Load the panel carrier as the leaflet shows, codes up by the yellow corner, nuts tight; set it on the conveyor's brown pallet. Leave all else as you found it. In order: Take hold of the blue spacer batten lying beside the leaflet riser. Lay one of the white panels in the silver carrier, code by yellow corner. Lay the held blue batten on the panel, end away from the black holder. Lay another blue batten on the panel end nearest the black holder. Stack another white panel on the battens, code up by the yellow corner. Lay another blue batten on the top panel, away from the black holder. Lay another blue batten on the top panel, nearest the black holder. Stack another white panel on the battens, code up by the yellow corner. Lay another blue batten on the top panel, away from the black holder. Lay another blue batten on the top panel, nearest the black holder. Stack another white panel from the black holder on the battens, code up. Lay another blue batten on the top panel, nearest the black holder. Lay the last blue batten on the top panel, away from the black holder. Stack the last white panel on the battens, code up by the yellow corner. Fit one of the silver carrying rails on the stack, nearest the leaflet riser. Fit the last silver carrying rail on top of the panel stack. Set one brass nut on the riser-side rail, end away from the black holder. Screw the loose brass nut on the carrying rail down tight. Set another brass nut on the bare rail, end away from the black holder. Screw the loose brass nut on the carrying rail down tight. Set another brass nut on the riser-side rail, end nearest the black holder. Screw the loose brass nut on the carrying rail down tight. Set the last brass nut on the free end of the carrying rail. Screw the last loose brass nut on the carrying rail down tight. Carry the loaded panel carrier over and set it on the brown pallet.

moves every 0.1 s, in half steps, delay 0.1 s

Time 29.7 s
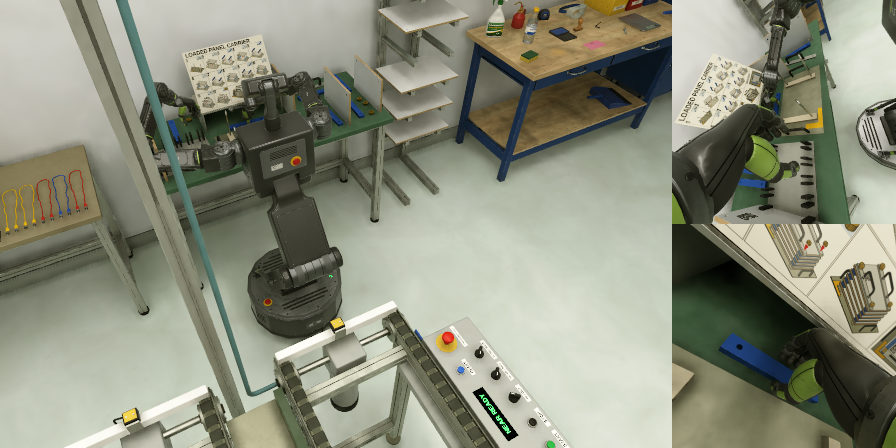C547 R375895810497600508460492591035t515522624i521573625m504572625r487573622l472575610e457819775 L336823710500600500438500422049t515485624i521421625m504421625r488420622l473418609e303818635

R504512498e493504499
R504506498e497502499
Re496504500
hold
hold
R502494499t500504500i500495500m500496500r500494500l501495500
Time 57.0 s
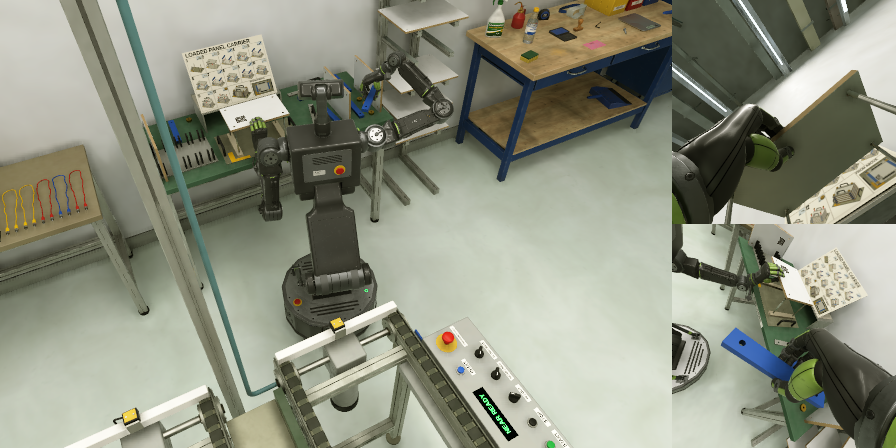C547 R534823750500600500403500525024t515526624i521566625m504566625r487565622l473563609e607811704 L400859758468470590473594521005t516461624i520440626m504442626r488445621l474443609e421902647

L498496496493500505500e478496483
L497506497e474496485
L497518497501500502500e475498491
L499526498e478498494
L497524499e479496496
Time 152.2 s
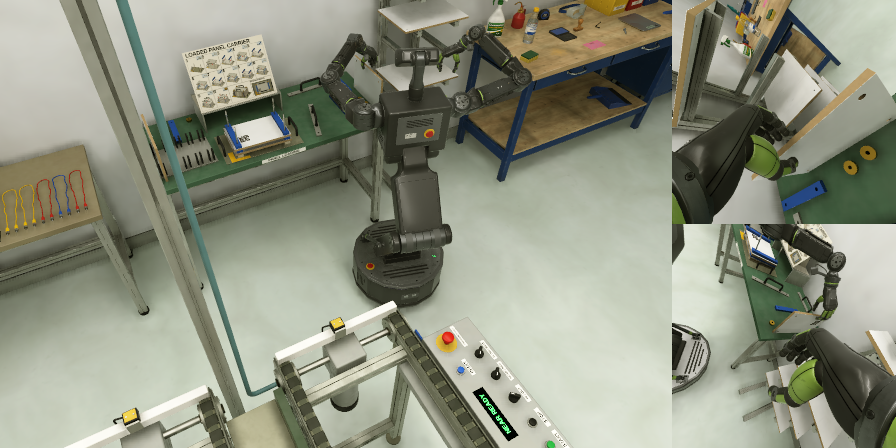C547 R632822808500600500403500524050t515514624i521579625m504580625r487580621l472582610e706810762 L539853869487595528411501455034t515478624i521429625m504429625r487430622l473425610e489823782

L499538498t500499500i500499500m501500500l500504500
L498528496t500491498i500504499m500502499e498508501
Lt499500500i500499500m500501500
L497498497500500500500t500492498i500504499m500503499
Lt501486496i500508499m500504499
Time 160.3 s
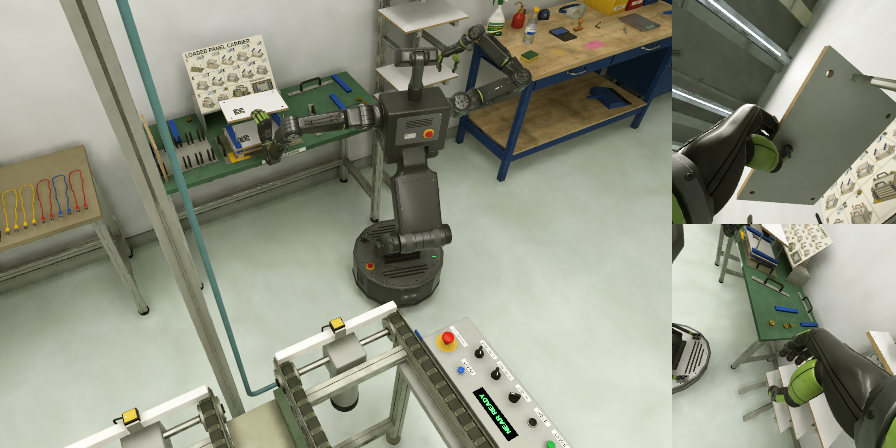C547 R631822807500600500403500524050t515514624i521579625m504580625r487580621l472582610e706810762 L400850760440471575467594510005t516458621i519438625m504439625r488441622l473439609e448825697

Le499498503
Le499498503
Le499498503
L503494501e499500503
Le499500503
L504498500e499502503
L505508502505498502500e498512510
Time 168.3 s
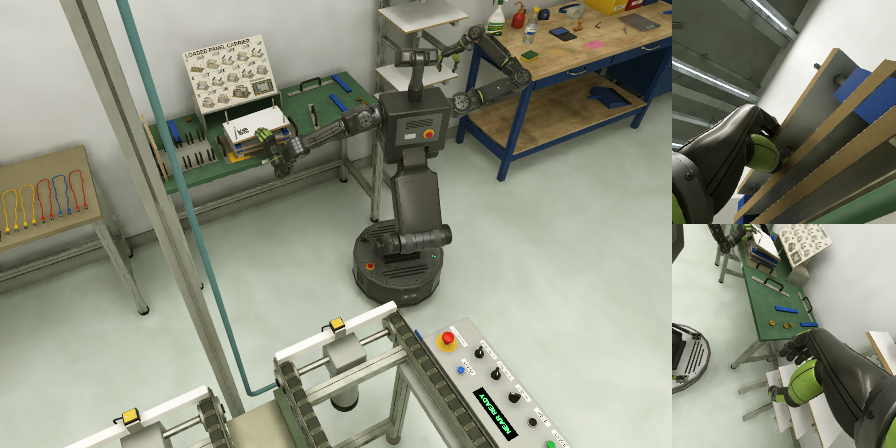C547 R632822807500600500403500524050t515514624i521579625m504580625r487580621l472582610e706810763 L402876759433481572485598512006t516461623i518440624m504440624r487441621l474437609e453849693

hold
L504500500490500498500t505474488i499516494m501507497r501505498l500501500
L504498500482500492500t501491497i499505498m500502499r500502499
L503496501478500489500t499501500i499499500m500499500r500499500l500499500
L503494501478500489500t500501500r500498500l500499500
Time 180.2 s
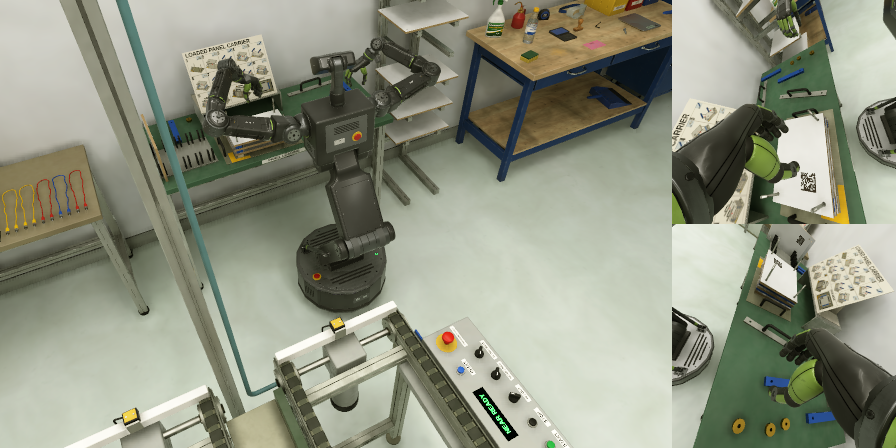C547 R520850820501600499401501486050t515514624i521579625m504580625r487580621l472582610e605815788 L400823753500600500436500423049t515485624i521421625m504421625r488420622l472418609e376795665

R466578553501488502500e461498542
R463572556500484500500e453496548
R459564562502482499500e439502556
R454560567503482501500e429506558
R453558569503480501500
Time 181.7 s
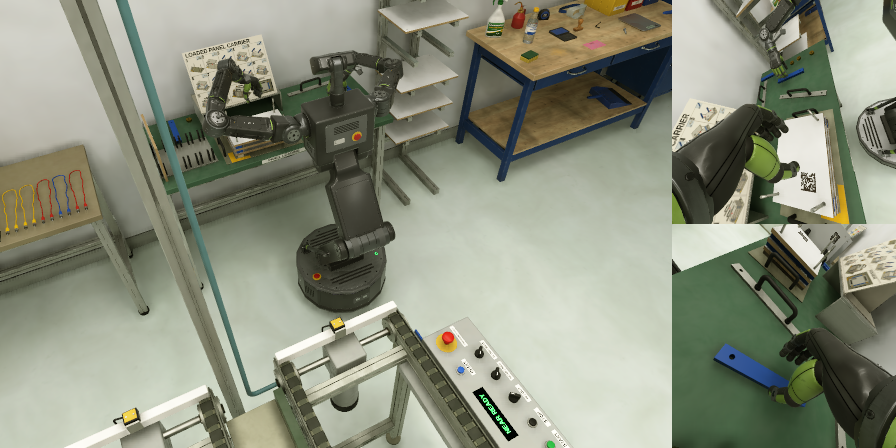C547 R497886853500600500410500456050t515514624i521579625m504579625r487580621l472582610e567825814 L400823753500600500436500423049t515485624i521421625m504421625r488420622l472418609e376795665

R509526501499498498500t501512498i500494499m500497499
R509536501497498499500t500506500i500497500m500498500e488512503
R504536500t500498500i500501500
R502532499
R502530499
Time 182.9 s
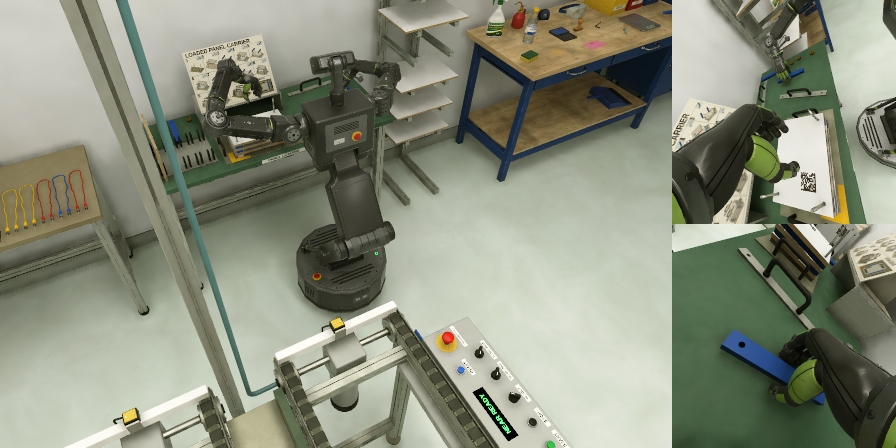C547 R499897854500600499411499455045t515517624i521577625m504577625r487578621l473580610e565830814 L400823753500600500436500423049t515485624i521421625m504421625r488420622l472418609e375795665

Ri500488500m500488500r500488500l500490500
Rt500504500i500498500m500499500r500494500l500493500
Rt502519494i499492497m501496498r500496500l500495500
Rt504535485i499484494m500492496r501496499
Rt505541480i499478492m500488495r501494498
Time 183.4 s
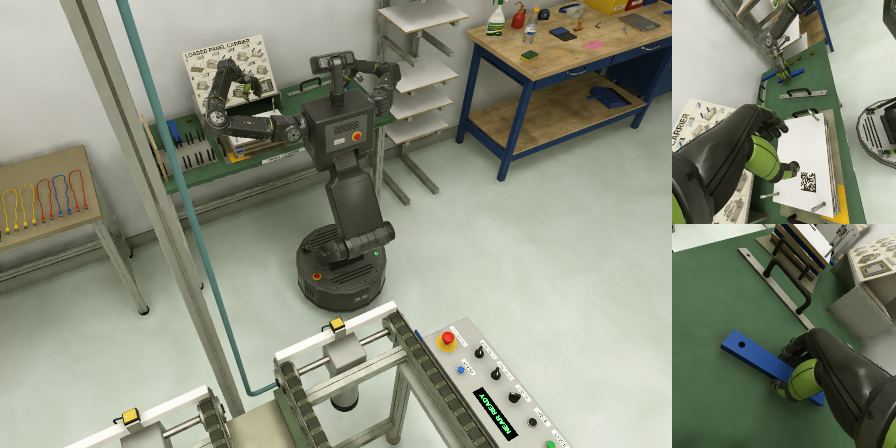C547 R499897854500600499411500455025t516528624i521568625m504568625r487567622l473567610e565830814 L400823753500600500436500423049t515485624i521421625m504421625r488420622l472418609e375795665

Rt503538482i499476492r501493498
Rt502538482i499474491m501486495l500498499
Rt502537482m501487495
Rt501534485i501476492m501488496l500499500
R500492496t500530488i501479494m501490497r500496499
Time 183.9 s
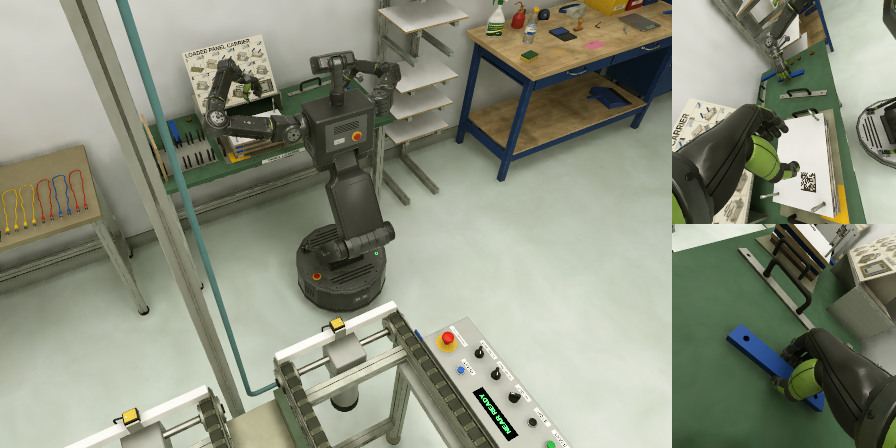C547 R499898854500600498411499455023t517529624i519568625m503567625r487565621l473564609e565830814 L400823753500600500436500423049t515485624i521421625m504421625r488420622l472418609e375795665

R494470492t499528489i501481494m501491497
R485448485t498526490i500483494m501492497
R466440469t498523491i500485495m501493497r501497499
R446444453t497522493i500486496m500494498e499466503
R433448441501498502500t498521493i500487497e490462502
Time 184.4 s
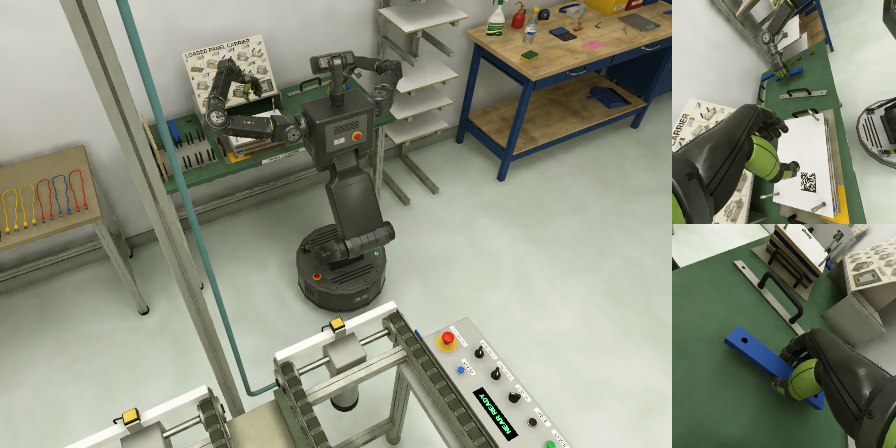C547 R493887849500600499411500455024t516528624i521567625m504566625r487565622l473565609e566824814 L400823753500600500436500423049t515485624i521421625m504421625r488420622l472418609e375795665

R426452435t498522493
R425452434
R425452434
R425454434e461466505
R425454434t500524492
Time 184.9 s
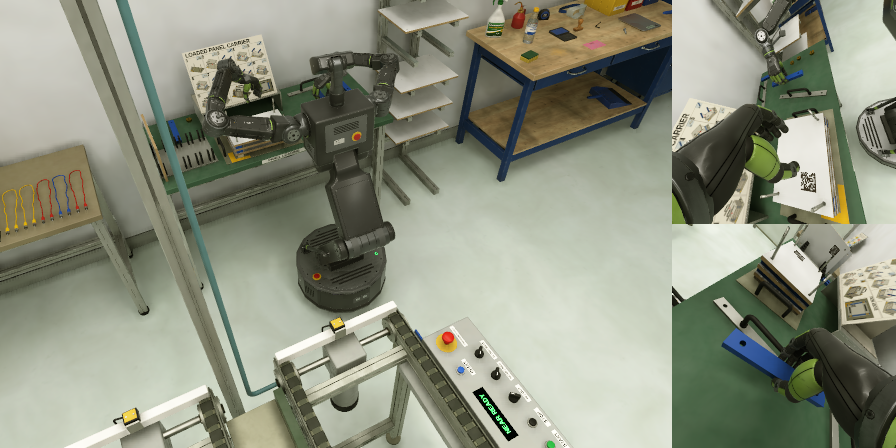C547 R473875832500600499411500454024t515527624i521567625m504567625r488566622l473565609e559815815 L400823753500600500436500423049t515485624i521421625m504421625r488420622l472418609e376795665

R425452434
R425452434
R427454433e447466498
R427454433501500502500e439460495
R427454433e438462491
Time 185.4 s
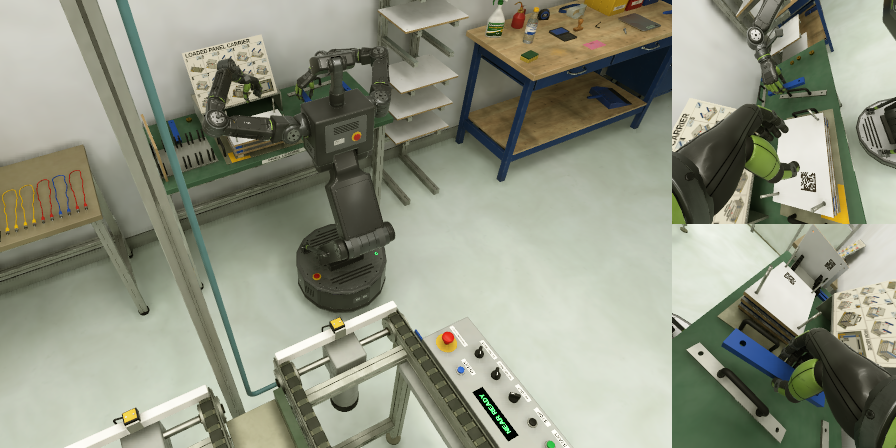C547 R452863814501600500411500455024t515527624i521567625m504567625r488566622l473565609e544806815 L400823753500600500436500423049t515485624i521421625m504421625r488420622l472418609e376795665

R427454433e436466487
R428452435e430468483
R428454435e428466478
R428456435e428470473
R433464437e433478474
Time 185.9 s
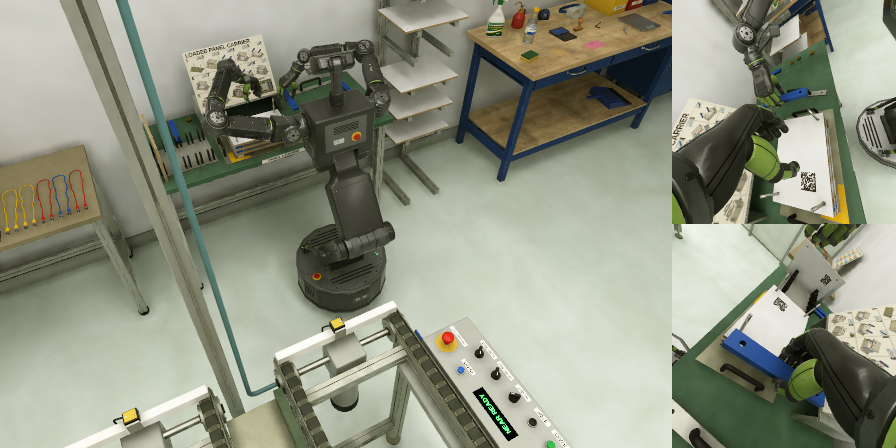C547 R432852796501600500411501455024t515527624i521567625m504567625r488566622l473565609e525796810 L400823753500600500436500423049t515485624i521421625m504421625r488420622l472418609e376795665

R452488453e449492480
R471506471e467500488
R488510487499500503500
hold
hold
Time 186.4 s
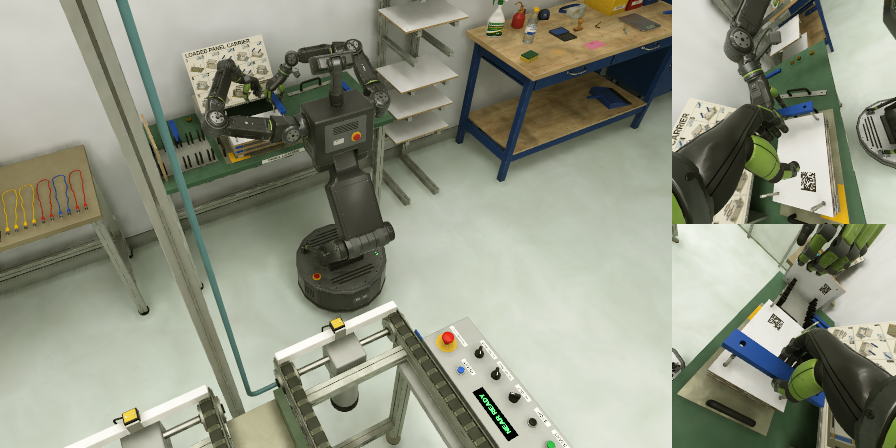C547 R422851787500600500411500455024t515527624i521567625m504567625r488566622l473565609e517796807 L400823753500600500436500423049t515485624i521421625m504421625r488420622l472418609e376795665

hold
hold
hold
hold
hold
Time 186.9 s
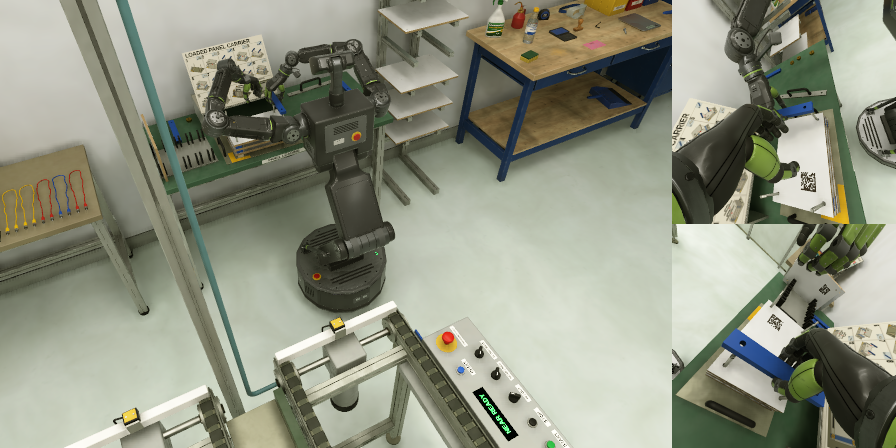C547 R422851787500600500411500455024t515527624i521567625m504567625r488566622l473565609e517796807 L400823753500600500436500423049t515485624i521421625m504421625r488420622l472418609e376795665

R506502500
R509510501
R510514502499500498500
R510512502
R507510501
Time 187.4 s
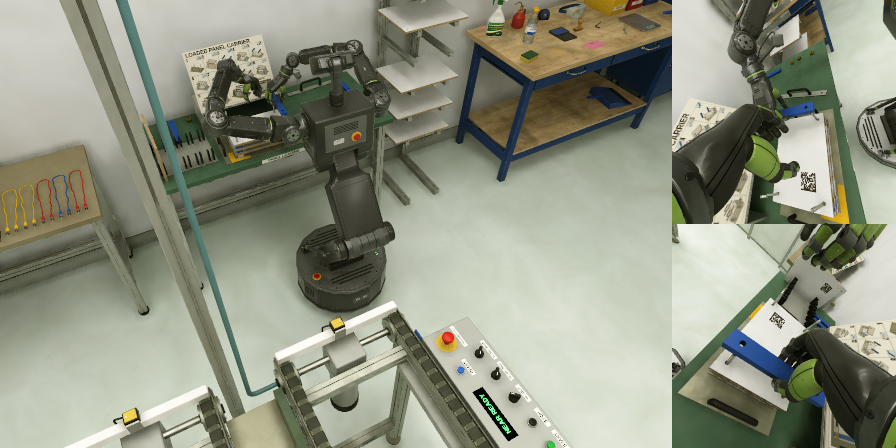C547 R423853788501600499411500455024t515527624i521567625m504567625r488566622l473565609e518797808 L400823753500600500436500423049t515485624i521421625m504421625r488420622l472418609e376795665

R504510500
R504510498t501524492i500487496m501494498r500496499
R504508498
R504504498
hold
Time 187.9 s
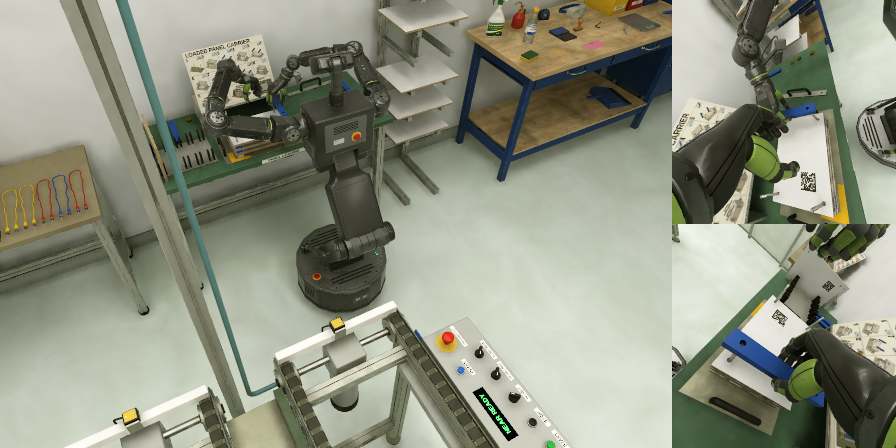C547 R423856788501600499411501455024t515527624i522567625m504567625r487566622l473565609e518799808 L400823753500600500436500423049t515485624i521421625m504421625r488420622l472418609e376795665

hold
R501500497503500497500
R498504496507500495500
R498512496507500497500
R501520497
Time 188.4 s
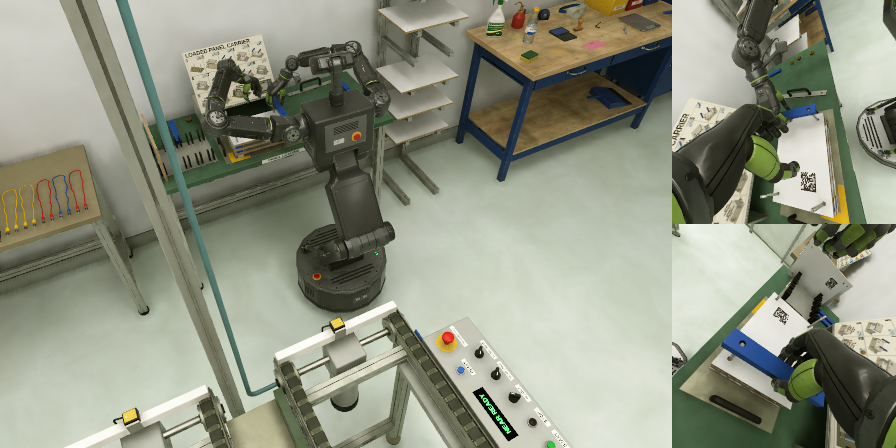C547 R423858787503600503411504455024t515527624i522567625m504567625r487566622l473565609e516798807 L400823753500600500436500423049t515485624i521421625m504421625r488420622l472418609e376795665

R502524499500500500500e493506499
R502522499
R503512497
hold
Rt501525491i499487496
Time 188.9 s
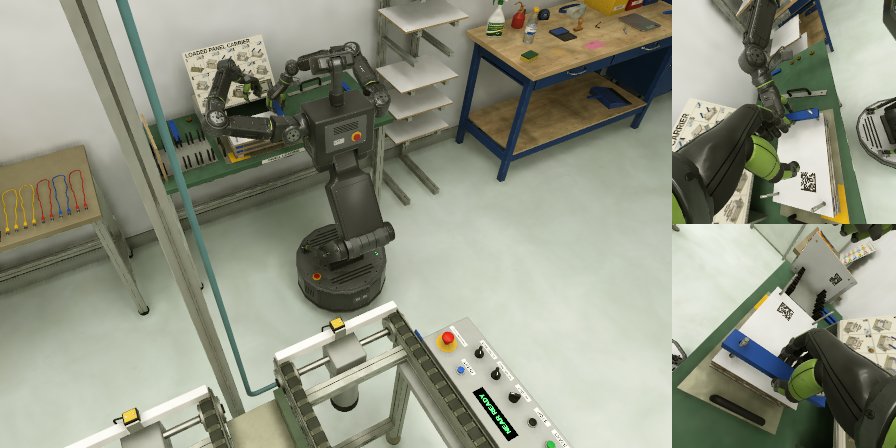C547 R423863788503600503411504455024t515527624i522566625m504566625r487566622l473565609e515799807 L400823753500600500436500423049t515485624i521421625m504421625r488420622l472418609e376795665

hold
R504498498
R504508500498500505500
R505522502497500508500
R505532502
R504534500499500503500
R504534498
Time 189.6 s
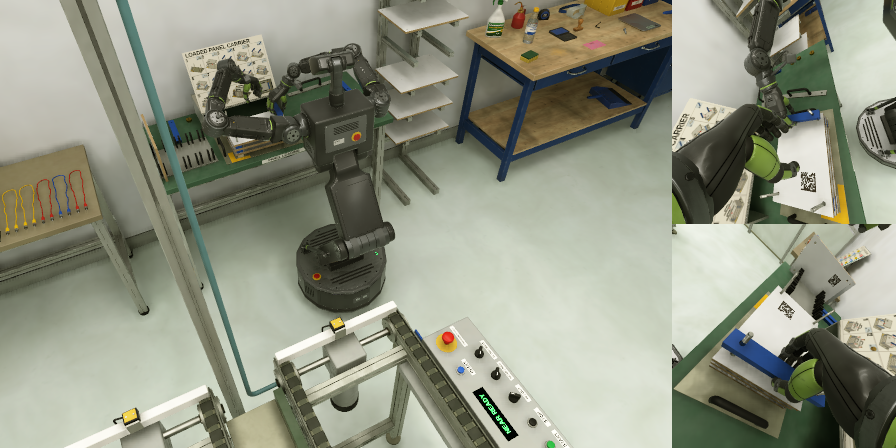C547 R423868788500600501411501455024t515527624i521567625m504567625r487566622l473565609e517804809 L400823753500600500436500423049t515485624i521421625m504421625r488420622l472418609e376795665

R504532498t501525491r500495498
R502526499
R502520499
R504510498
R504502498
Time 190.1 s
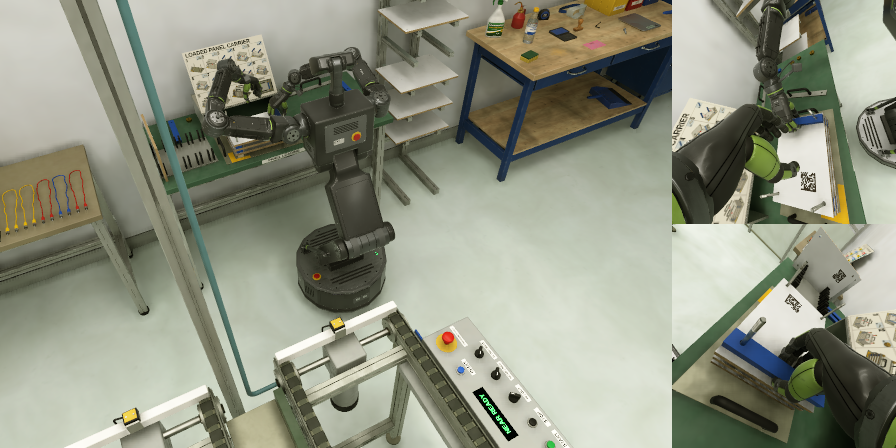C547 R423876788500600501411500455024t515527624i521567625m504567625r487566622l473565609e516808810 L400823753500600500436500423049t515485624i521421625m504421625r488420622l472418609e376795665

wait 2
Rt500513497i500493498m500497499r500498499
Rt500501500i500499500m500499500r500500501
Rt500498500i500502500m500502500r500502500l500502500
Rt500496500i500504500m500504500r500504500l500505500
Rt500490500i500510500m500511500r500510499l500515500
Rt500486500i500514500m500511500r500512500
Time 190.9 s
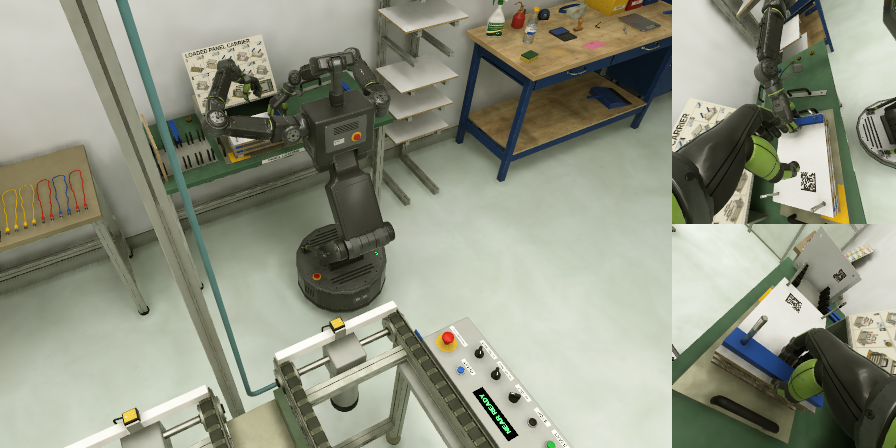C547 R423876788500600501411500455030t515525624i522570625m504570625r487569622l473568609e516808810 L400823753500600500436500423049t515485624i521421625m504421625r488420622l472418609e376795665

Rt500490500i499514500l500511500
Rt500496500i499510499r501504500
hold
Rt500501500i500501500
R502486499i500495501e497490497
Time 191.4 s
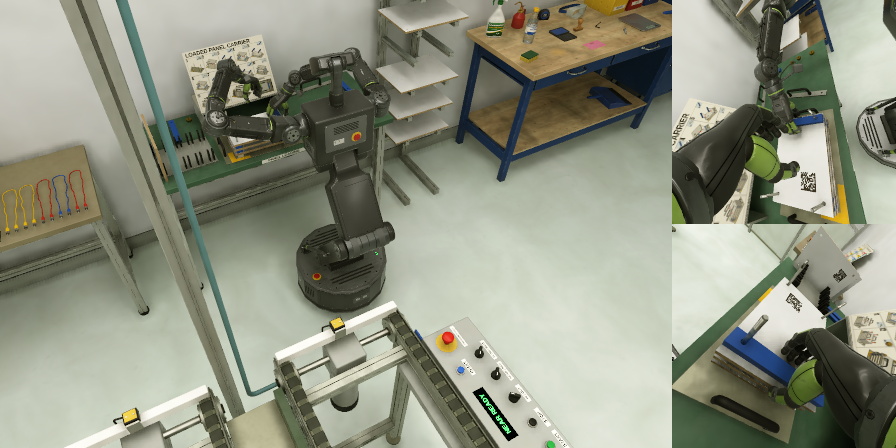C547 R423876788499600501411500455054t515513624i521585624m504579625r488580622l472582610e516808810 L400823753500600500436500423049t515485624i521421625m504421625r488420622l472418609e376795665

R502466499e500474494
R502444499i500495500
R504430498
R504416498
R503404501
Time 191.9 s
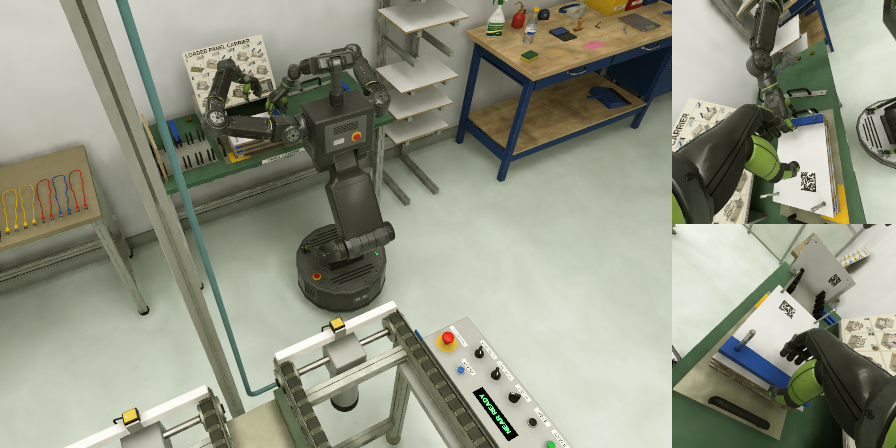C547 R423864788499600501411500455050t515514624i521579625m504580625r488580622l472582610e518800809 L400823753500600500436500423049t515485624i521421625m504421625r488420622l472418609e376795665

R503404501e503458486
R504416498e500460485
R503440497
R504472498
hold
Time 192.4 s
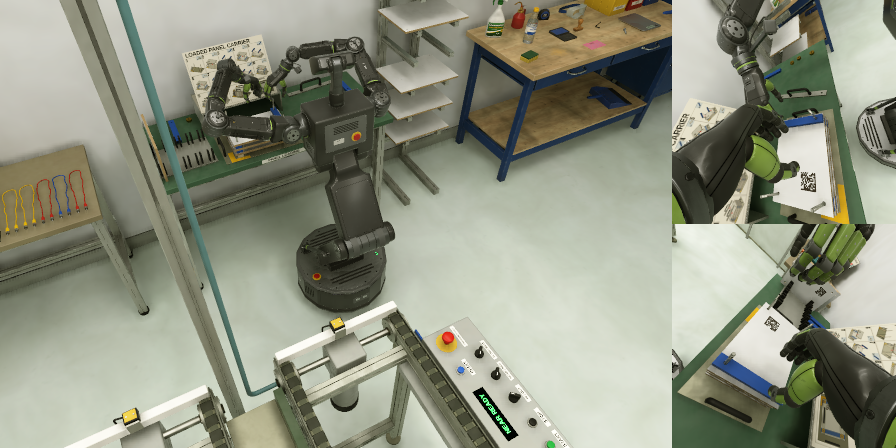C547 R423843788499600501411500455050t515514624i521579625m504580625r488580622l472582610e519792806 L400823753500600500436500423049t515485624i521421625m504421625r488420622l472418609e376795665

hold
R502498499
B500500503
B500502513
B501503527
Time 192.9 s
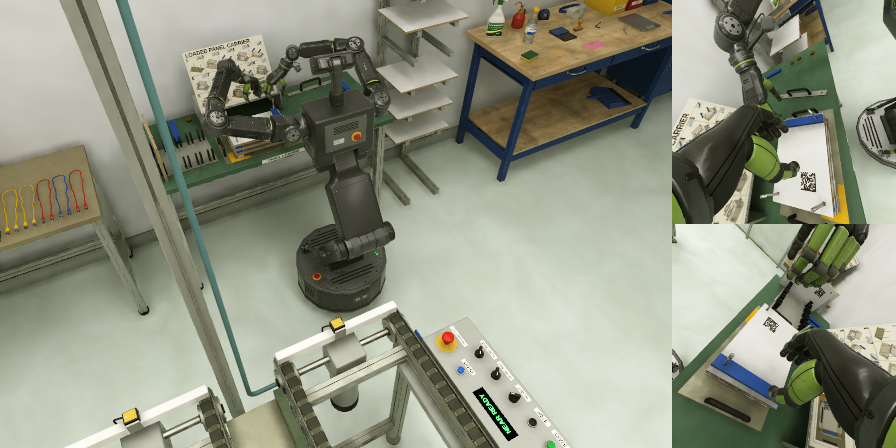C547 R422843787500600501411500454050t515514624i521579625m504580625r488580622l472582610e517792806 L400823752500600500437500423049t515485624i521421625m504421625r488420622l472418609e376795663

B502505541
B502507553
B502508562
B502508569
B502509572
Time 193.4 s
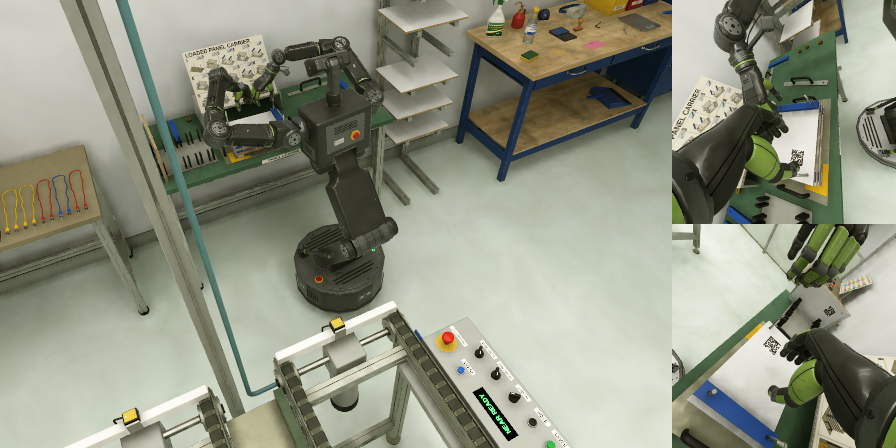C547 R404843771500600501421500438050t515514624i521579625m504580625r488580622l472582610e492792807 L389823732501600500452500412049t515485624i521421625m504421625r488420622l472418609e383795638

B502509573
B502508570
B502508566
B501507557
B501506547
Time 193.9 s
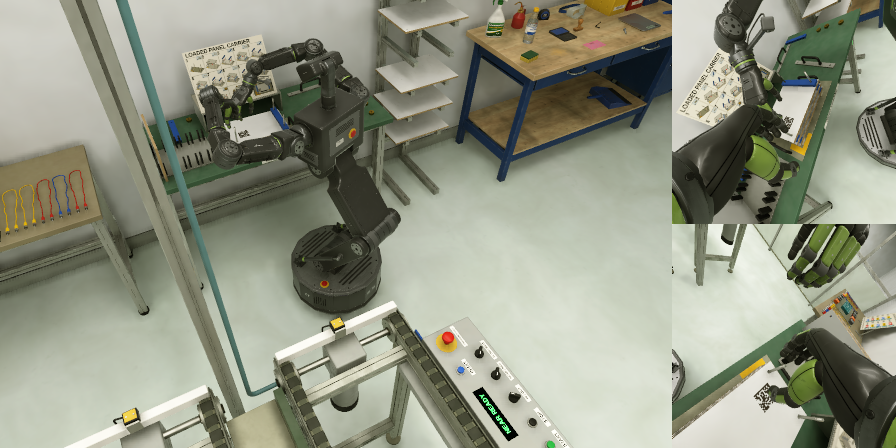C547 R386843743499600501440500420050t515514624i521579625m504580625r488580622l472582610e462792800 L381823701500600500477500403049t515485624i521421625m504421625r488420622l472418609e400795610

B501504533
B501502520
hold
hold
hold
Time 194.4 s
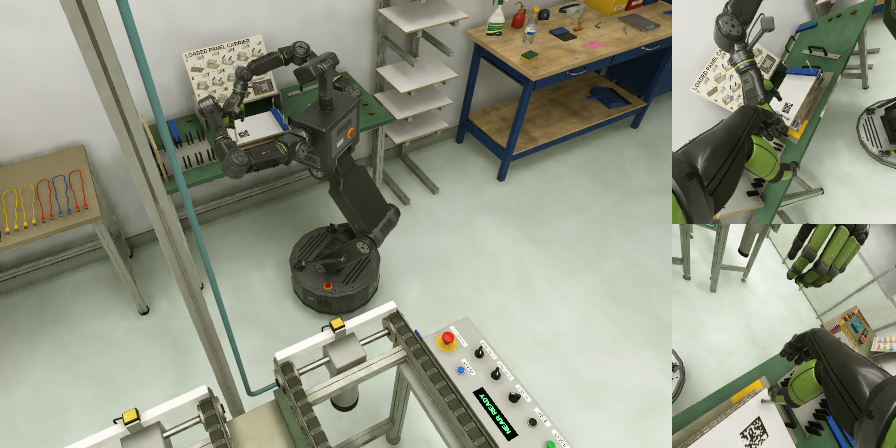C547 R382843732499600501447500415050t515514624i521579625m504580625r488580622l472582610e455792798 L381823691500600500485500401049t515485624i521421625m504421625r488420622l472418609e405795603

hold
hold
R520496522500514500500
R540492549497530499500
R555492575497544499500e577454546
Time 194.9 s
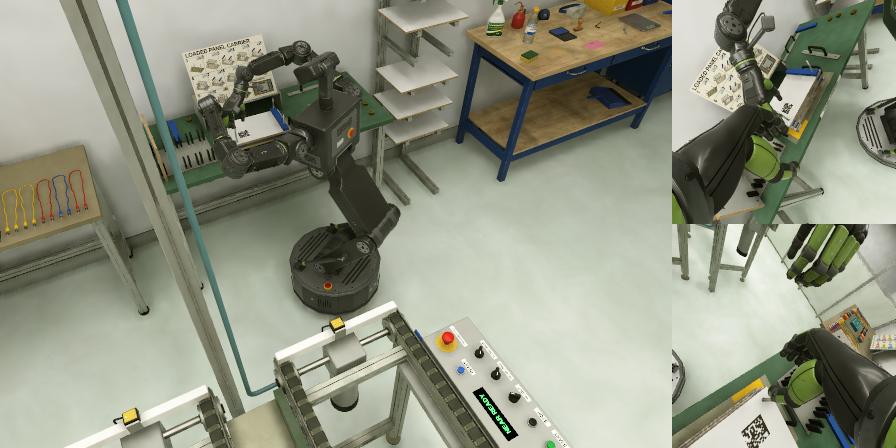C547 R384843736499600501441500419050t515514624i521579625m504580625r488580622l472582610e461789802 L380823690501600500485501401049t515485624i521421625m504421625r488420622l472418609e405795603

R562496587497550499500e590446541
R563496591497552497500e596448534
R561496590497552497500e594454524
R561498590497552497500e596458517
R563498589497552497500e593466511
